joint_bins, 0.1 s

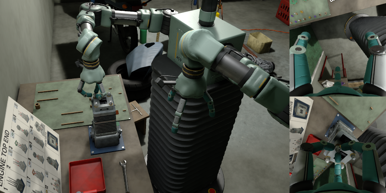R joints 99 25 -92 98 -118 111 50, 492 -85 237, 0 0 -100, -98 22 0, 19, tips 0 -18 132, 15 9 132, -15 9 132. L joints 126 62 -91 122 -109 136 -76, 338 302 386, 0 0 -100, 0 -100 0, 142, tips 0 82 147, 71 -41 147, -71 -41 147. Torso joints 375. Base. Camera 790 778 971, -41 -66 -63, -86 51 3

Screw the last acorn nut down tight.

131 128 124 129 132 124 85 35 128 128 128 128 128 128 128 128 128 128 128 128 128 128 128 128 255 128 128 128 128 128 128 128 128 128 128 128 128 128
